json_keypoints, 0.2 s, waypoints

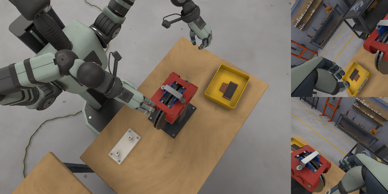R 459 12 389, 0 29 -96, 100 1 0, 81, tips 12 -10 103, 18 88 105, 3 90 105, -11 90 102. L 481 321 349, 1 1 -100, -100 0 -1, 15, tips 13 -26 105, 18 -53 105, 4 -53 105, -10 -53 102. Base. Camera 671 -116 1010, -31 21 -93, 77 62 -12
{"right": {"points": [458.9, -23.1, 504.1, 408.9, 11.9, 389.2, 509.5, 12.6, 389.6], "thumb": [12.2, -10.3, 103.2], "index": [17.7, 87.7, 104.7], "middle": [3.2, 89.5, 105.5], "ring": [-10.6, 90.0, 102.3]}, "left": {"points": [480.1, 319.7, 468.7, 463.4, 320.7, 348.6, 498.3, 320.7, 348.8], "thumb": [12.8, -25.6, 104.9], "index": [17.7, -53.1, 104.9], "middle": [3.9, -53.2, 105.5], "ring": [-10.1, -53.1, 102.1]}, "base": [0.0, 0.0, 0.000]}

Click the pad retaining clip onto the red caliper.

{"done": true}
